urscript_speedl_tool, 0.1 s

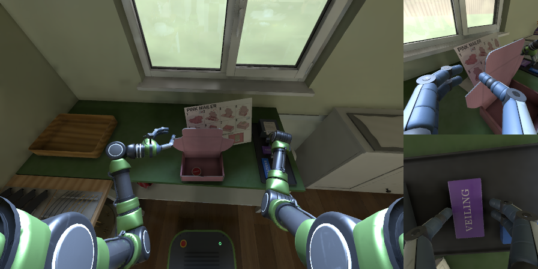R 451 831 514, 21 98 -2, -6 -1 -100, 69, tips 0 -43 145, 12 42 147, -12 45 146. L -160 583 453, 57 20 79, 78 16 -60, 29, tips 0 24 145, 12 -23 147, -12 -23 147. Base. Head 0 52. Camera 855, 0 79 61, 100 0 0

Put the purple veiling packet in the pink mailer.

speedl(in_tool([0.013, 0.000, -0.016, 0.00, 0.00, 0.00]), a=5) # right
rq_move(159) # right
set_thumb([0.000, 0.040, 0.001]) # right
set_index([0.000, -0.038, 0.000]) # right
set_middle([0.000, -0.014, -0.001]) # right
speedl(in_tool([0.000, 0.000, 0.000, 0.00, 0.00, 0.00]), a=5) # left
rq_move(194) # left
set_thumb([0.000, 0.000, 0.000]) # left
set_index([0.000, 0.000, 0.000]) # left
set_middle([0.000, 0.000, 0.000]) # left
set_base([0.000, 0.000, 0.00])
set_head([0.00, 0.00])
